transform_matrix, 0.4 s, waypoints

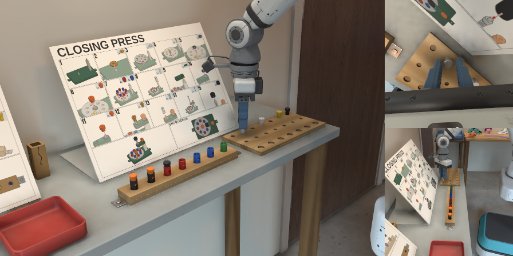R 546 220 33, 1 1 -100, 86 -51 0, 24. Camera -276 777 424, 83 -42 -38, -46 -89 -3
matrix: 0.509 0.861 0.006 0.546 0.861 -0.509 0.007 0.220 0.009 0.002 -1.000 0.033; gripper: 0.024

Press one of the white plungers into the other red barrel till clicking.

matrix: 0.509 0.860 0.007 0.546 0.860 -0.509 0.007 0.220 0.010 0.002 -1.000 0.031
